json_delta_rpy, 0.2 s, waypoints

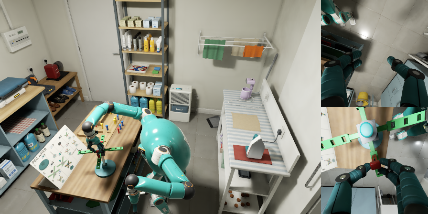R 481 36 1120, -5 -2 -100, -93 37 4, 16, tips 0 -16 145, 12 19 146, -12 15 146. L 295 465 1042, 1 1 -100, 16 99 1, 59, tips 0 39 145, 12 -37 146, -12 -37 146. Base. Camera 322 1119 2201, -23 -78 -58, -96 29 -2

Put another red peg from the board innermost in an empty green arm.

{"right": {"position": {"x": -0.2, "y": 0.6, "z": -9.1}, "rotation": {"roll": -0.8, "pitch": -0.1, "yaw": 0.0}, "grip": 0.01, "thumb": {"thumb_x": 0.0, "thumb_y": 3.9, "thumb_z": -1.6}, "index": {"index_x": 0.0, "index_y": -6.0, "index_z": -2.0}, "middle": {"middle_x": 0.0, "middle_y": 0.2, "middle_z": 0.2}}, "left": {"position": {"x": -0.2, "y": -0.7, "z": 0.2}, "thumb": {"thumb_x": 0.0, "thumb_y": 0.2, "thumb_z": 0.0}, "index": {"index_x": 0.0, "index_y": -0.3, "index_z": 0.0}, "middle": {"middle_x": 0.0, "middle_y": -0.3, "middle_z": 0.0}}, "base": {"forward": -0.1, "left": 0.0, "turn_left": 0.0}}
